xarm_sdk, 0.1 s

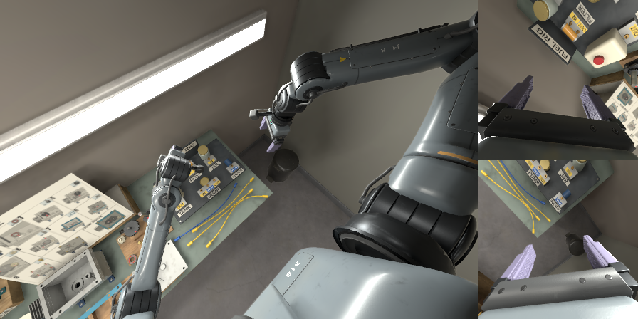R 381 -345 385, 13 10 -99, 87 -49 6, 94. L 582 -10 336, 65 2 -76, -40 86 -32, 94. Base. Camera 205 -40 919, 31 -27 -91, -67 -75 0
right.set_servo_cartesian([380.9, -345.5, 385.5, 176.5, -8.8, 61.1])
right.set_gripper_position(850)
left.set_servo_cartesian([582.2, -10.2, 335.8, -156.9, 34.4, -141.4])
left.set_gripper_position(850)
base.move(0.0, 0.0, 0.0)

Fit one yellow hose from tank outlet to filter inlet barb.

right.set_servo_cartesian([380.9, -345.4, 385.4, 176.5, -8.8, 61.1])
left.set_servo_cartesian([554.2, -33.6, 331.9, -181.5, 46.3, -190.1])
base.move(0.0, -0.1, 0.0)
